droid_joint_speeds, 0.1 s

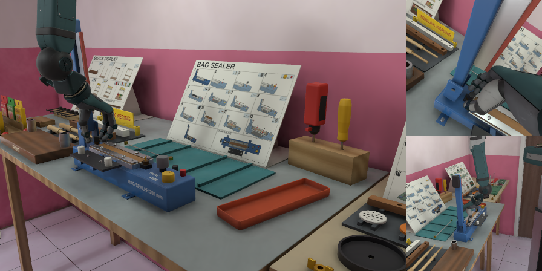R joints 34 79 111 -47 21, 434 -221 886, 15 16 -98, 64 -77 -3, 25, tips 15 26 124, 24 67 125, 6 67 125. Torso joints 936. Base. Camera -499 -459 1138, 96 -5 -26, -6 -100 -1

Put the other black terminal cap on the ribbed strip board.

[0.00, 0.00, 0.00, 0.00, 0.00, 0.83, 0.000, 0.000, 0.000, 0.000, 0.000, 0.000, 0.000, 0.000, 0.000, 0.000, 0.000, 0.000, 0.00]
